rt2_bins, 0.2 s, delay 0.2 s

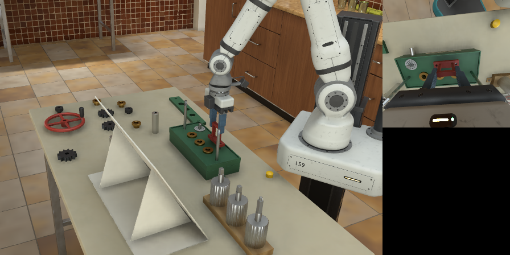R 162 -332 120, 0 0 -100, 57 82 0, 44. Base. Camera 1325 170 776, -79 -40 -47, -47 88 4

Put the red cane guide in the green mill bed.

0 128 128 123 128 128 128 177 128 128 128
